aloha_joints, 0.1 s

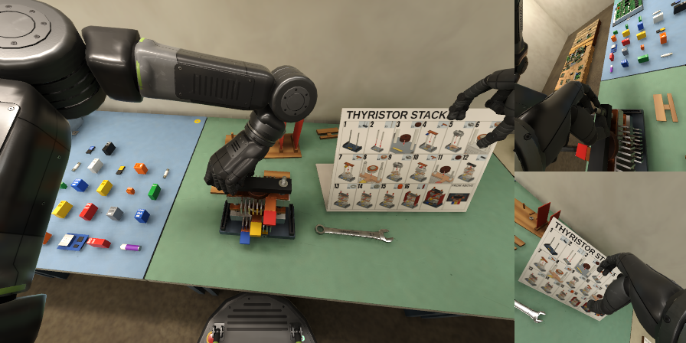R joints 109 87 -75 116 -94 84 -151, 405 -406 316, 0 0 -100, 100 0 0, 62, tips 15 8 124, 23 85 125, 6 85 126, -10 41 66, -21 39 59. L joints 112 7 -105 96 120 -111 -159, 358 50 199, 0 1 -100, 44 -90 0, 11, tips 18 -29 106, 18 -65 108, 6 -44 74, -9 -40 66, -22 -40 59. Torso joints 262. Base. Head 0 48. Camera 102 -3 565, 62 0 -79, 0 -100 0
[1.958, 0.121, -1.826, 1.670, 2.097, -1.946, -2.771, 0.11, 0.018, -0.029, 0.106, 0.018, -0.065, 0.108, 0.006, -0.044, 0.074, -0.009, -0.040, 0.066, -0.022, -0.040, 0.059, 1.898, 1.516, -1.309, 2.030, -1.644, 1.467, -2.628, 0.65, 0.015, 0.008, 0.124, 0.023, 0.085, 0.125, 0.006, 0.085, 0.126, -0.010, 0.041, 0.066, -0.021, 0.039, 0.059, 0.262, 0.000, 0.000, 0.000, 0.000, 0.837]

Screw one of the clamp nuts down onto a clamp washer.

[1.943, 0.179, -1.853, 1.563, 2.301, -1.847, -2.416, 0.11, 0.018, -0.028, 0.106, 0.017, -0.065, 0.107, 0.006, -0.044, 0.074, -0.009, -0.040, 0.066, -0.021, -0.040, 0.059, 1.898, 1.516, -1.309, 2.032, -1.645, 1.467, -2.627, 0.65, 0.015, 0.008, 0.124, 0.023, 0.085, 0.125, 0.006, 0.085, 0.126, -0.010, 0.041, 0.065, -0.021, 0.039, 0.058, 0.262, 0.000, 0.000, 0.000, 0.002, 0.837]
